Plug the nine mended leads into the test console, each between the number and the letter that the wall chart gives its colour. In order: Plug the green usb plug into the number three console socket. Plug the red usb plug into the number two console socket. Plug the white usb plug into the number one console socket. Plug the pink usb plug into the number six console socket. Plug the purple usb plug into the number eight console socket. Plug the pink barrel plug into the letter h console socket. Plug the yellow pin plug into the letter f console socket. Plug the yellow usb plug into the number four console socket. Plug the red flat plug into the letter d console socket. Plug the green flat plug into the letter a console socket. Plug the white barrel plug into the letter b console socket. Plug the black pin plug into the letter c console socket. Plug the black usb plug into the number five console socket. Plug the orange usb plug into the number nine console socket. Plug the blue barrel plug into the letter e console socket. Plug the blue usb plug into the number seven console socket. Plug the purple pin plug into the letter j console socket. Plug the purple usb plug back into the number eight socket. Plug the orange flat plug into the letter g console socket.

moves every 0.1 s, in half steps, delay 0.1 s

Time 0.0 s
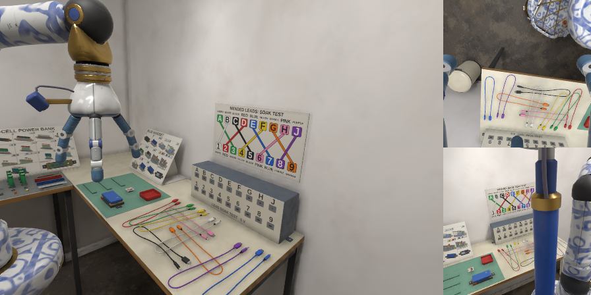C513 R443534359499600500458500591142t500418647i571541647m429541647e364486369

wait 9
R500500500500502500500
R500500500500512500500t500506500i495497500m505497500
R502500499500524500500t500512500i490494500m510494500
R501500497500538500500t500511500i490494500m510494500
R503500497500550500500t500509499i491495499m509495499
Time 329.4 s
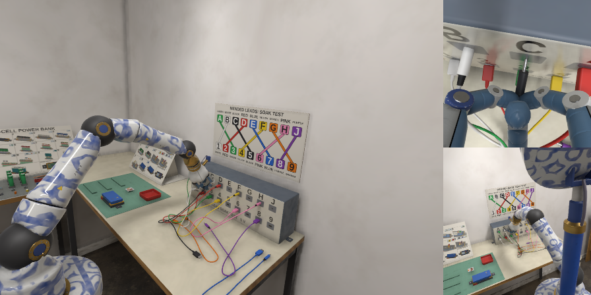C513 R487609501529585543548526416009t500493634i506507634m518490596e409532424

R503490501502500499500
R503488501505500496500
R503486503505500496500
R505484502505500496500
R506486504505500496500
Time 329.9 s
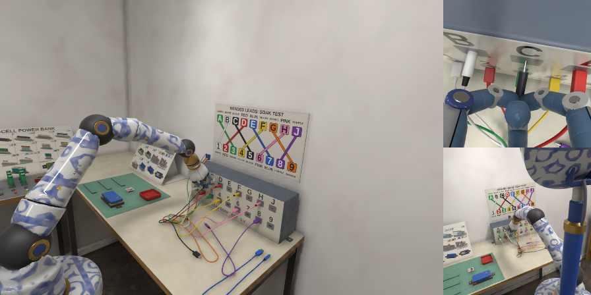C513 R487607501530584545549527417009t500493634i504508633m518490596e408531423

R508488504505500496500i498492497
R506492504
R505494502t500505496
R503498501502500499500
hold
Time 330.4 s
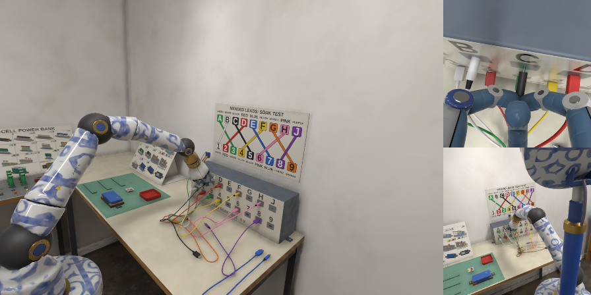C513 R488605501532582547549528418009t500493634i504508633m518490596e408530422

R503498501
hold
R507498506
R513496512
R518496513
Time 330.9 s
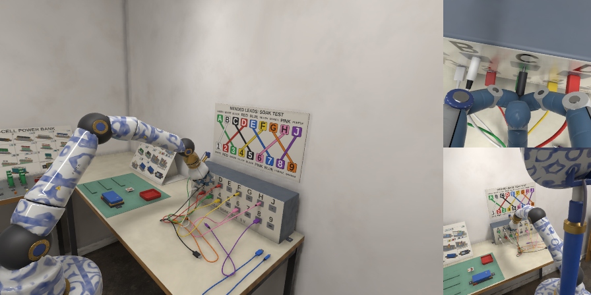C513 R488605501532582547550528418009t500493634i504508633m518490596e409531422

R519496512502502499500
R516498509
R514496510
R514498510
R516500509
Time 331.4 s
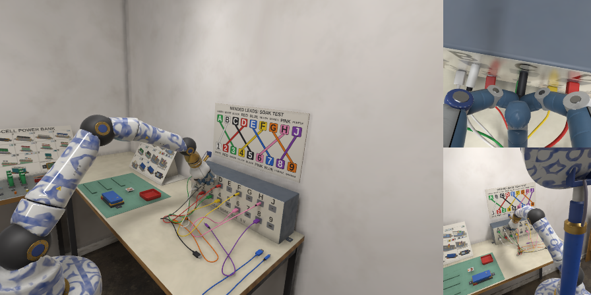C513 R489605503531582547549528418009t500493633i505509632m518490596e410532423

R513502506t500503498
R508502504
R507502502
hold
R508502504
Rt500503498
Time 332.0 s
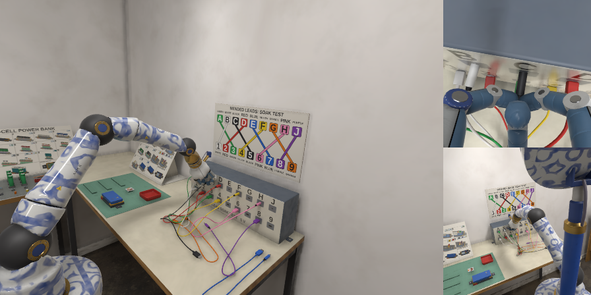C513 R489605502532582548549529418009t500492633i505507632m518490596e409531423

Rt500500499i499496499
Rt500494499i506503501
Rt500494500i510502505
Rt500494500i511500505
Rt500493501i512499505
Rt500492502i508501504
Rt500491503i502503503
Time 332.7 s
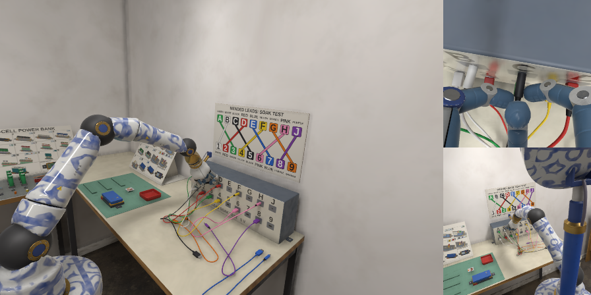C513 R490605503532582548549529418022t500484632i519508638m518490596e410532423

Rt500491504i497501501
Rt500495504i495499501
Ri496498501
Rt500500502
Ri499500502
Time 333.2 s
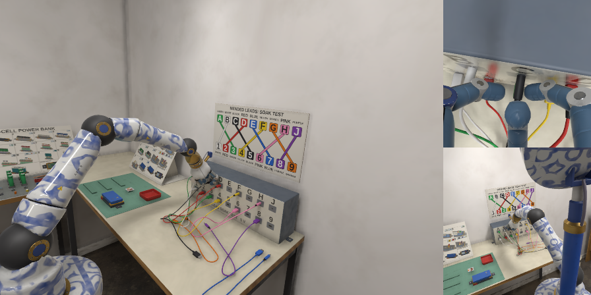C513 R490605503532582548549529418025t500476637i515509641m518490596e410532423

Ri501500502
Rt500503500i499500500m498501504
R493494492t500510495i496498490m473515535
R480486480i496498490m475514533
R468480461498508501500m478512523
R461476442495518504500t500502499m485508511
R461480425493532505500m492505506
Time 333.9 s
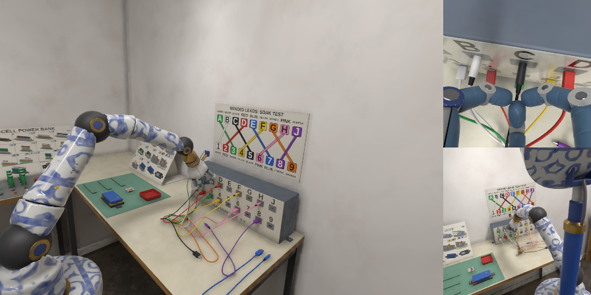C513 R485602497534582546546528416006t500486632i511507632m495503627e403525417

R467492412490546508500
R477508408489556511500
R487522409488560513500
R495532412488564513500
R500540415490564514500
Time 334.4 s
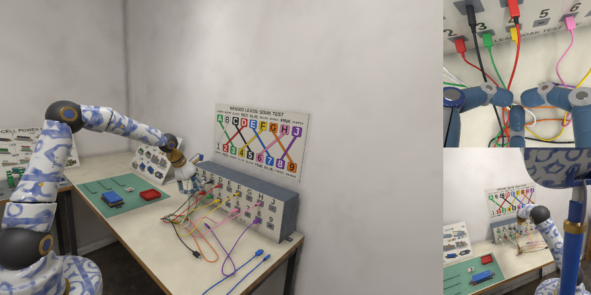C513 R479603473542588522501524403011t500486633i511507632m489507633e389522415

R503544416493564515500
R505544417493566515500
R505544417495566515500
R505544417497564516500
R505542417500564517500
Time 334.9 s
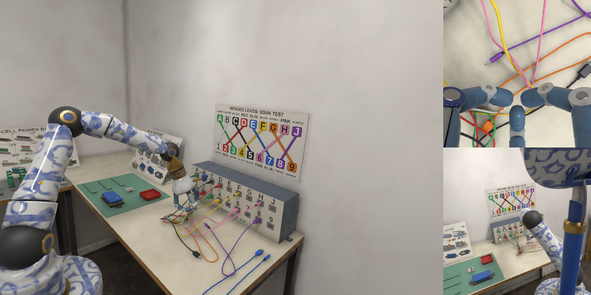C513 R479615450534594496444516419011t500486633i511507632m489507633e389528424

R505542417502564516500e525530533
R507538427502556512500e522534537
R506530442503544509500e519528529
R504520458503530507500e518520519
R502514471501520504500e511514513
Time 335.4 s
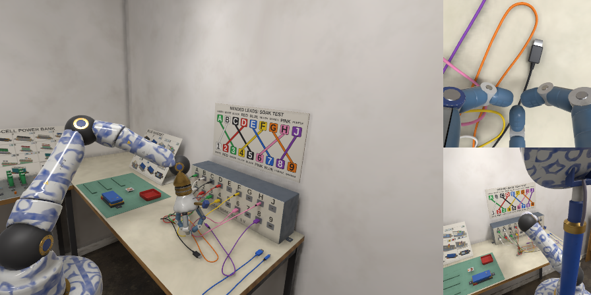C513 R480625431517597485411509456011t500486633i511507632m489507633e394535431

R501508485501512502500e505510509
Re502506506
hold
hold
Rm502499500
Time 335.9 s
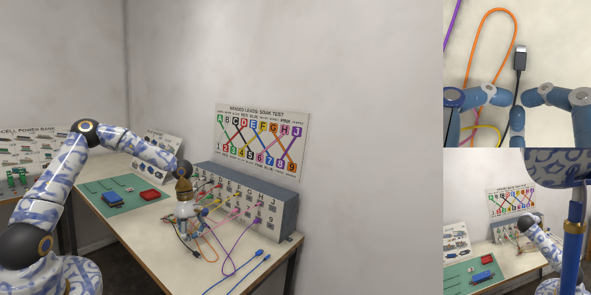C513 R480626428515598485407508463011t500486633i511507632m489507633e395536433

Rm507496501
Rm512493489
Rm512493489
Rm512493488
Rm510494487
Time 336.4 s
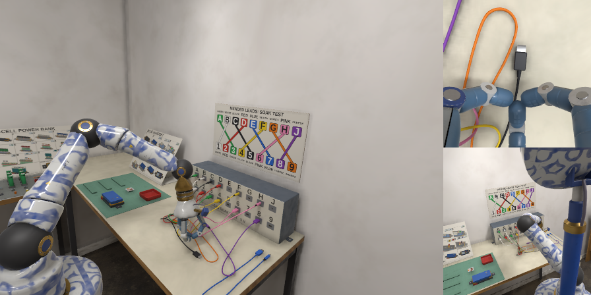C513 R480626428515598485408508463003t500486633i512507632m501499623e395536433

Rm509495487
Rm508495486
Rm507496486
Rm506496486
Rm506497488
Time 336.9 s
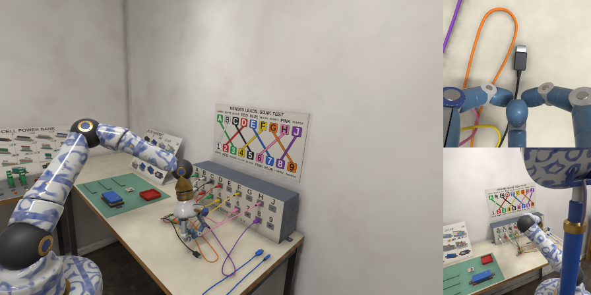C513 R480626428515598485408508463013t500487633i512507632m514492603e395536433

hold
hold
R507522491500498500500
R513542484
R508542488
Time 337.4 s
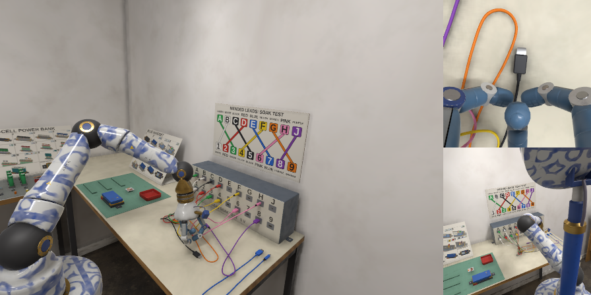C513 R482631427515598485408508462016t500486633i512507632m518490595e398538433

R502530495
R499520498
R500514500
R502508499
R505506496
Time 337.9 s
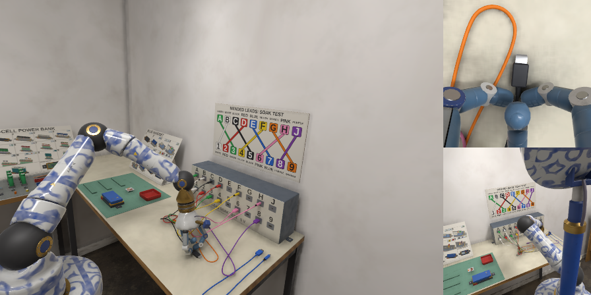C513 R482636426515598485408508462016t500486633i512507632m518490595e400540435

R506502493
R506500493
R503504497
R502508499
hold
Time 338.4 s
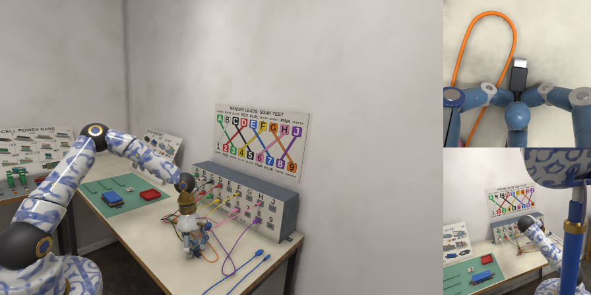C513 R484637425515598485408508462015t500487632i511507632m518490595e401540435

Ri500500501
hold
hold
Rt500504501i497498501m479512537
hold
Rt500504501i496498501
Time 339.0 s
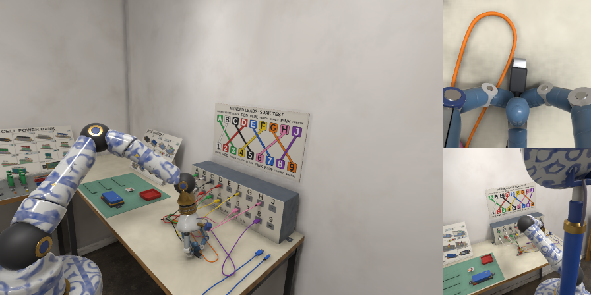C513 R484637425515598485408509462004t500490632i510506632m508496621e401540435

Rt500504501i496497501
Rt500505500i495497500
Rt500500499i495496499
Rt500502498i497497497m492503509
Rt500504497i494495495m494502508
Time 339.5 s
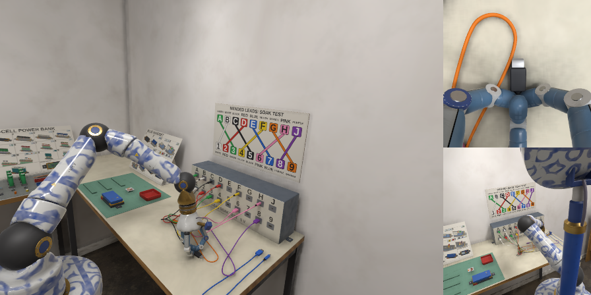C513 R484637425515598485408509462003t500490633i509506634m507497622e401540435

R500508500
Ri494496496m494503508
R501506497
hold
hold
Rt500505497i494495495m494502507
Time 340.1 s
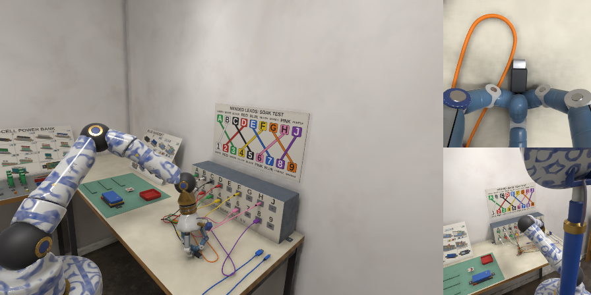C513 R484637425515598485408509462002t500491633i508507633m508497622e401540435

hold
Rt500506496i493494494m496501506
Rt500507496i492493494
Rm505496492
hold
Rt500506496m505496492
Rm505497492
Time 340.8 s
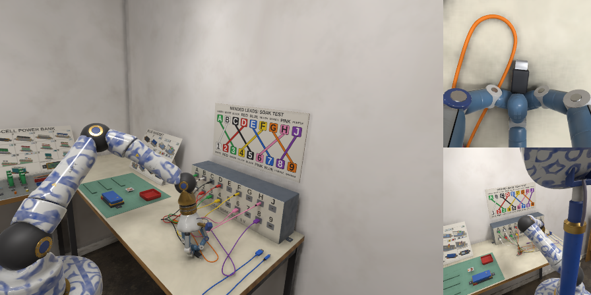C513 R484637425515598485408509462005t500492632i506506632m512493615e401540435

Ri494494495m505497492
Rm504497491
Rm504498492
Ri495494495m502499493
hold
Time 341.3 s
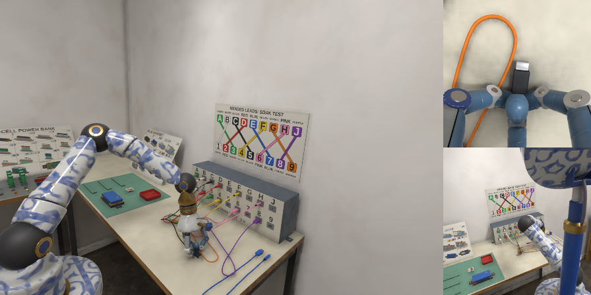C513 R484637425515598485408509462009t500492632i506506632m518490603e401540435

hold
R497494499500488500500
R497482499500474500500
R501468504499460498500m500500496
R506456517499450496500
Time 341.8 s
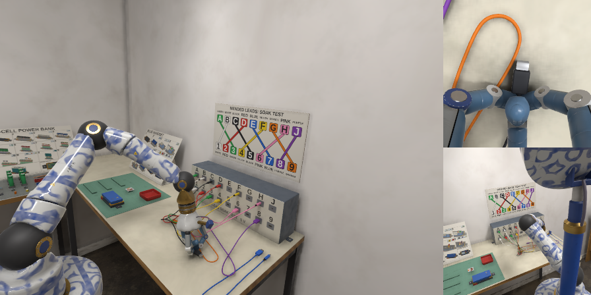C513 R484633425518598488416509447009t500492632i506507632m518490600e400536431

R513450540497444491500m500500496
R520446561496442484500m500500497
R521446569497440482500
R519446568499440481500
R519444568503440480500
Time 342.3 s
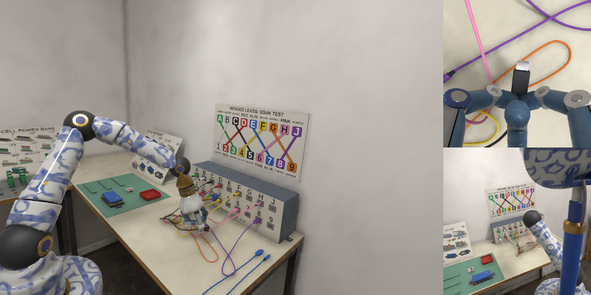C513 R489619440534594500457515411009t500492632i506507632m518490596e395528423

R519444568506440481500
R520446565508440482500
R520452565511440483500
R524466570513440484500
R530488574513442484500
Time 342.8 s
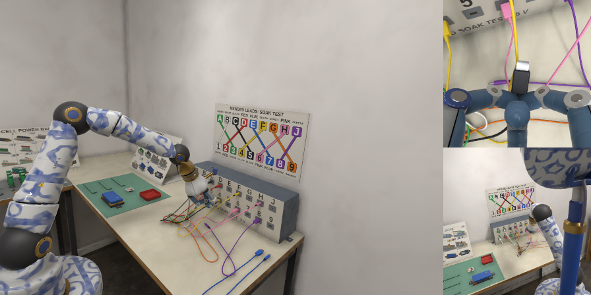C513 R495607459541587528514524404009t500492632i506507632m518490596e401521411

R535520570513452489500
R535552560510464492500
R533574549507478495500
R529582538506488498500
R523570528506492500500
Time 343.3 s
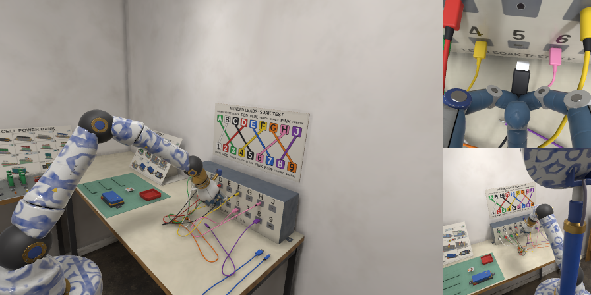C513 R503620475536582545543527414009t500492632i506507632m518490596e418529415

R518552519
R511536511503498501500
R507524508502498499500
R504514505
R503510501
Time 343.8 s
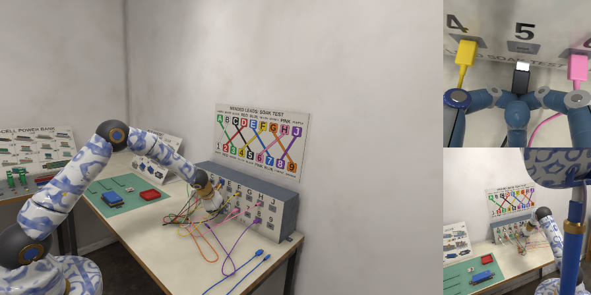C513 R506629479535581547546529416009t500492632i506507632m518490596e424534416

hold
hold
hold
R503504507
R505506513
R507506512
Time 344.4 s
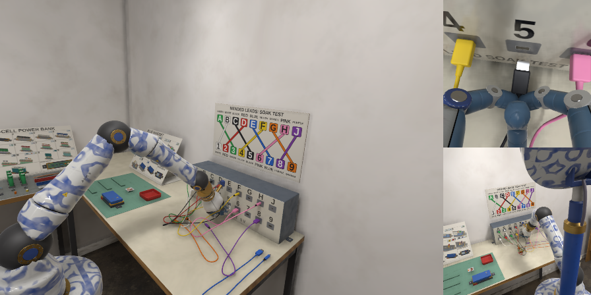C513 R507630480535581547546529416009t500492632i506507632m518490596e425535417

R505502509
R504500505
R504496505
R506494504
R504494505
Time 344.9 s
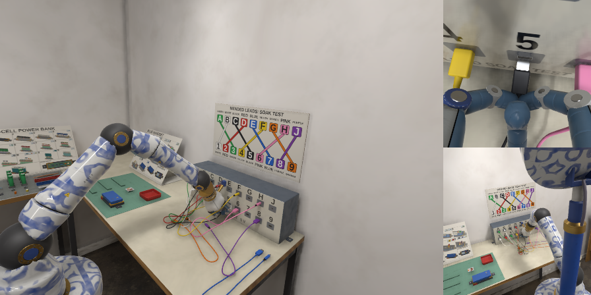C513 R508630482535581547546529416009t500492632i506507632m518490596e426537419

R503492503
R503490501
R503488501
R503486501
R503484501498500501500
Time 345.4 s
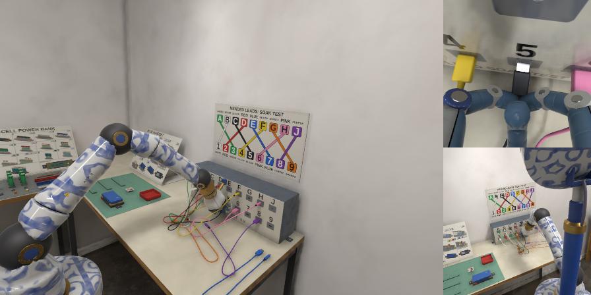C513 R508628482535581547546529416009t500493632i505508631m518490596e425536419

R505482502
R505482502499500503500
R505482502
Rt500503497
Ri497493497
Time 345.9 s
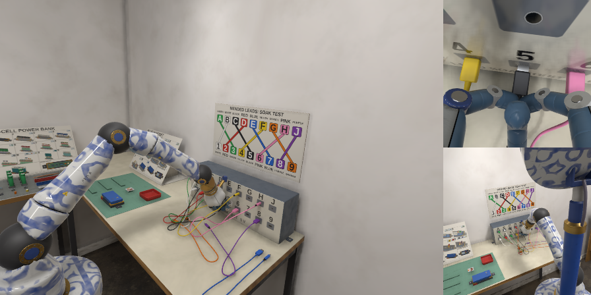C513 R508625482533582546546529416009t500493632i505508630m518490596e424536419

R508496504t500504497
hold
hold
R510496505
R514496508
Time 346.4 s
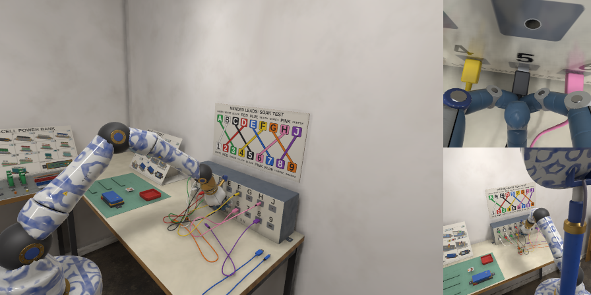C513 R508625482533582546546529416009t500492632i505507630m518490596e424536420

R517494511
R519494512
R517496511
R519496510t500502499
hold
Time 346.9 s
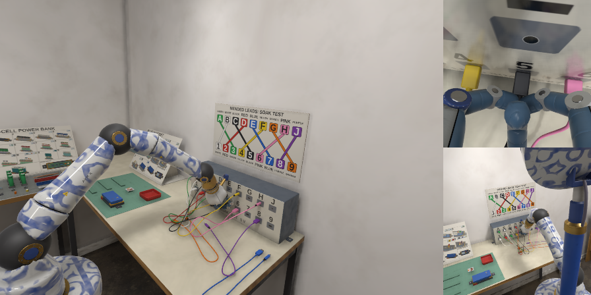C513 R509624483533582546546529416009t500493631i505508629m518490596e424537420

hold
R512498504
R506498500
R506498500
hold
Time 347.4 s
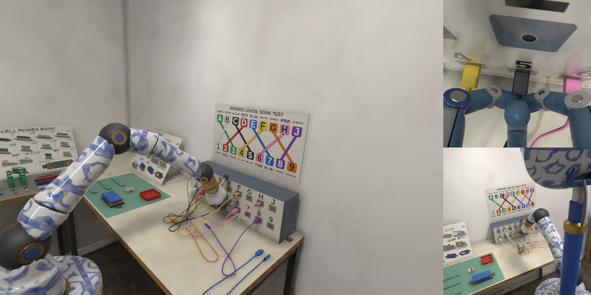C513 R509624483533582546546529416009t500492632i505507630m518490596e424536420

hold
Rt500494499i506503502
Rt500494500i509503505
R505498502t500494500i510500505
Rt500492502i512499505
Rt500491504i512499505
Rt500490505
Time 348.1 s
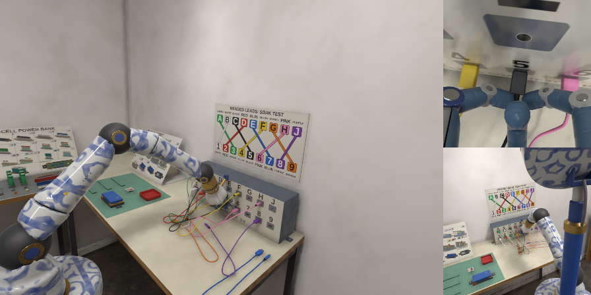C513 R510624482534582546546529416017t500485630i511510632m518490596e424536420

Rt500488506i511498505
Rt500487507i503501503
Rt500488506i498502502
Rt500500502i496503502
Rt500505500i494500501
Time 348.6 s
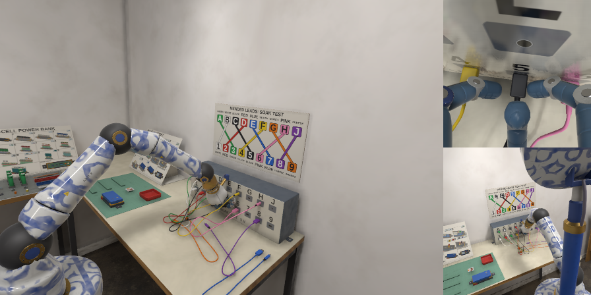C513 R510624483534582546546529416033t500470638i520510639m518490596e424537420

Ri495498501
R499500498i497498501
R490494491i498498501
R480488482i496497501
R475482473
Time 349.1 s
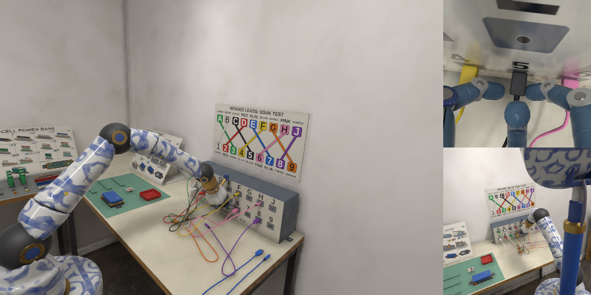C513 R509623482534582546546529416026t500476638i516510641m518490596e423534418

R474482471i497497501
R482488481i502500502
Ri505503503
Ri505504503
Ri505503503
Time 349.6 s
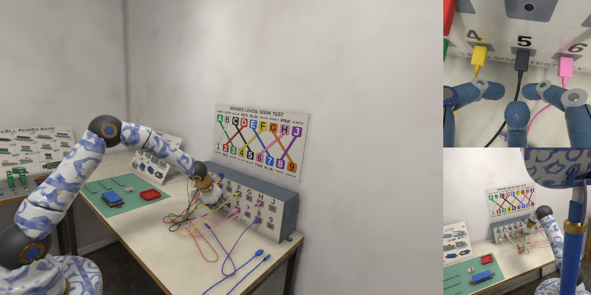C513 R505620477534582547546529416026t500476638i515509644m518490596e420530415

hold
R497490497t500514495i491495492m482510537
R491476488498498501500i515509495
R485458476t500512496i516510496
R477442468498498501500t500507499i513507493m491505510
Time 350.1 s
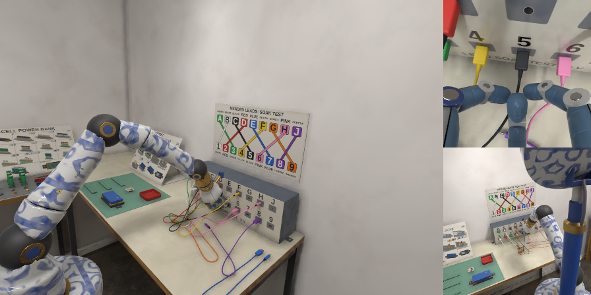C513 R503617476533582546546529416013t500487634i520512641m507497626e417527412

R471436455494494502500t500507498i505503495
R463446441493492505500t500508498i500500495
R463472429492490507500t500508497i498499496
R462504422490488508500t500509497i497498497
R464530422488486507500t500506497i496498498m492500504
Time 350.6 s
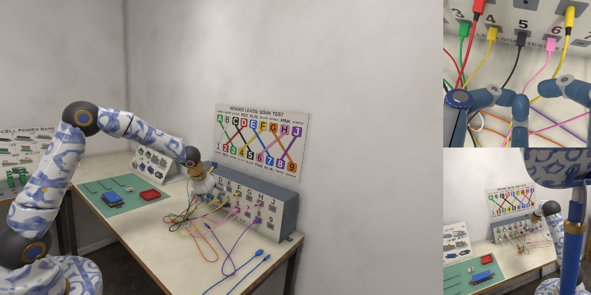C513 R494605460528585544551526418015t500492636i528516633m506501629e409519400

R466546421488486507500t500503497i495497500m490500504
R467554423488486507500t500503496
R469556424488486507500i496498500
R473550433488486507500t500503497i496497500
R478538446489490506500i496497500m492499505
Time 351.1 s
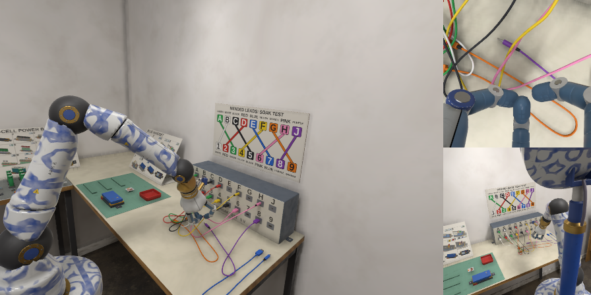C513 R485618440518590539560521423009t500493635i522513633m505503628e409517394

R483528461493494505500i496497500
R490518474494496502500i495498500
R494510485496496501500i495498500
R498504494i495498500
Ri495497500
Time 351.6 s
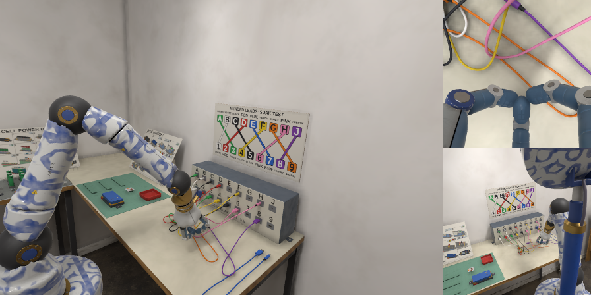C513 R482624432514593535564519425005t500493635i516510633m504503628e410517393

Ri495497499
Ri494496499
R506510511497498499500i494496498e505508519
R517526528492492496500i494496498
R520536537492490496500i493495498
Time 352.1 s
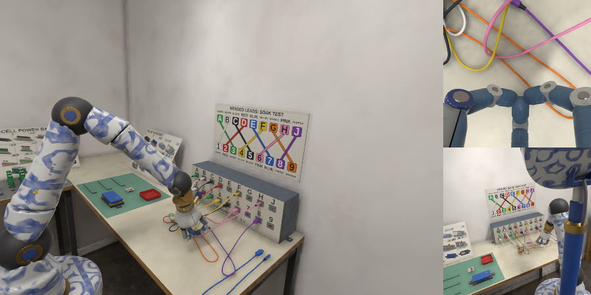C513 R483626435514593533566516426003t500492636i514509635m504502628e412519398

R515540529
R507536514499500498500i493495498
R504528505i492494497
R500520500i491494497
R500514500t500505496i494495495m494500504
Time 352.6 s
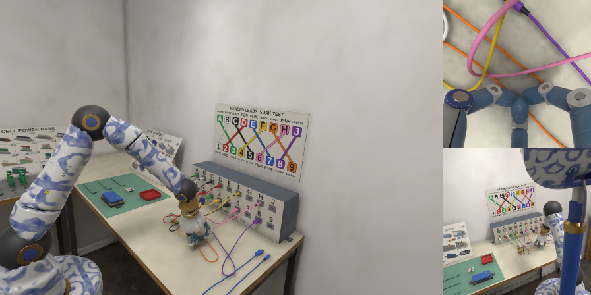C513 R486635438514594531567514427002t500491636i512508637m503501628e417523403

R501510497t500507495i493494493m496499503
R502504493i493494493m497498503
R506504483t500509494i489492491m500497501
R511504472t500512492i486491489m502495499
R512504464i486491488
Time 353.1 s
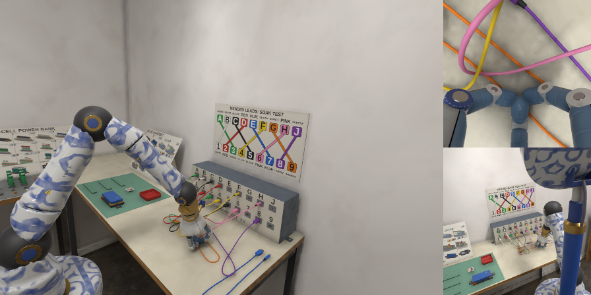C513 R487636436514594532567514427002t500491635i512508636m504501627e419523402

R511504460m502496499
R512502457
R512502457
R509504467
R504502482
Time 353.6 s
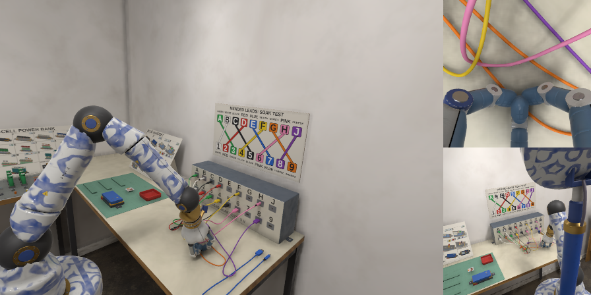C513 R489636426514594532567514427002t500491635i511508636m505500627e421523398

hold
hold
hold
hold
R500504496
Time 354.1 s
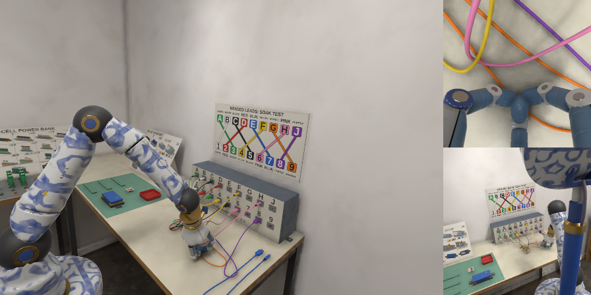C513 R489636426514594532567514427002t500491635i511508636m505500627e421523398

R501502491
R503502486
R504502483
R503502484
R502502489
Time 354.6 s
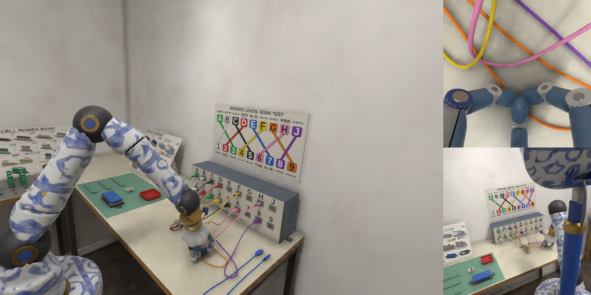C513 R490636423514594532567514427002t500491635i511508636m505500627e421522397

hold
hold
R500502496
hold
hold
